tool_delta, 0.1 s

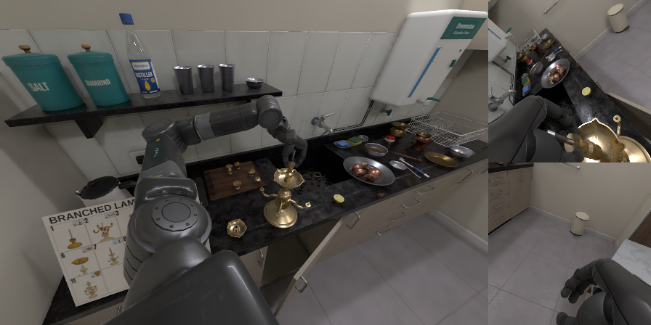R 486 444 -643, -9 94 32, 96 0 29, 19, tips 15 30 124, 23 64 125, 7 64 125, -10 40 66, -22 39 59. L 170 362 459, 0 100 0, -95 0 -31, 16, tips 17 -31 124, 25 -62 126, 6 -62 125, -10 -43 56, -22 -41 51. Base. Head 57 38. Camera 665, 0 62 79, 100 0 0

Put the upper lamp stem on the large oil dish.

R500500500t500500500i500499500m500500499r500500500l500499499 L499500500501500553486t502486496i498510497m500507497r500500500l500500500 B500500500
